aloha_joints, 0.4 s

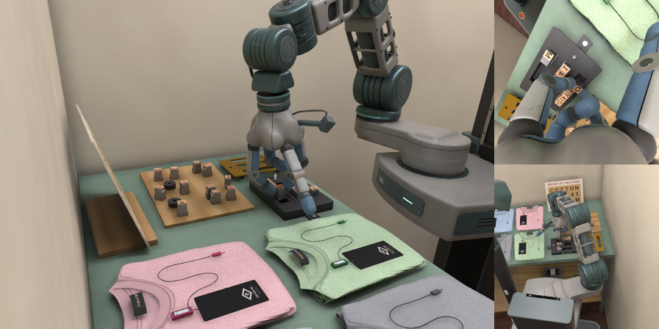R joints 64 -97 30 88 -6 69 29, 460 77 49, -13 -4 -99, 98 15 -13, 13, tips 0 -15 157, 126 0 136, 0 16 157, 23 0 98. Torso joints 543. Base. Camera 650 702 353, -18 -91 -37, -98 19 2
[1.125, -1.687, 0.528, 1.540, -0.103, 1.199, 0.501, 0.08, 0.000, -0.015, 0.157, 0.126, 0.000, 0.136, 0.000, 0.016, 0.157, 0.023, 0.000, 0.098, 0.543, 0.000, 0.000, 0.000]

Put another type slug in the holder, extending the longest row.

[1.176, -1.786, 0.479, 1.627, 0.019, 1.081, 0.439, 0.00, 0.000, -0.016, 0.158, 0.126, 0.000, 0.136, 0.000, 0.016, 0.158, 0.023, 0.000, 0.098, 0.543, 0.000, 0.000, 0.000]
